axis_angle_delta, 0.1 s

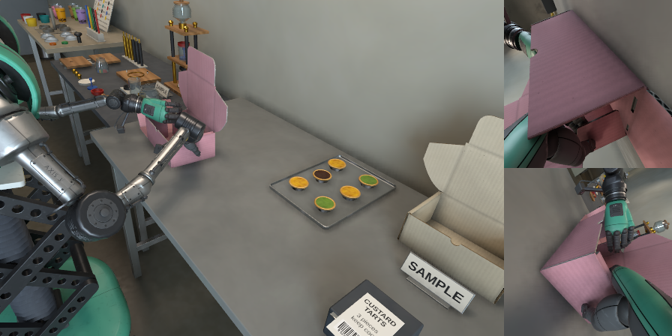R 533 -95 33, 44 9 -89, 4 99 12, 5, tips 14 47 122, 21 66 124, 4 68 124, -13 69 121, -28 75 109. L 569 122 66, 93 15 -33, -16 99 -1, 0, tips 13 -42 123, 21 -54 125, 4 -54 126, -12 -43 119, -28 -49 110. Base. Camera 118 -958 594, 50 68 -54, 82 -56 5

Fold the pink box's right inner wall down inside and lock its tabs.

right position: 0.1 0.2 -2.0; rotation: -0.85 0.53 0.00 1.8; gripper: 0.0; thumb: 0.3 0.9 -0.3; index: 0.0 -0.3 -0.1; middle: 0.0 -0.3 -0.1; ring: 0.1 -0.3 -0.1; little: 0.0 0.0 0.0
left position: 0.1 0.0 -1.2; rotation: 0.47 0.88 -0.02 0.3; thumb: 0.5 -2.6 -1.2; index: -0.1 1.5 -0.6; middle: 0.1 0.9 -0.4; ring: 0.0 -0.2 0.1; little: 0.0 0.0 0.0
base: 0.0 0.0 0.0
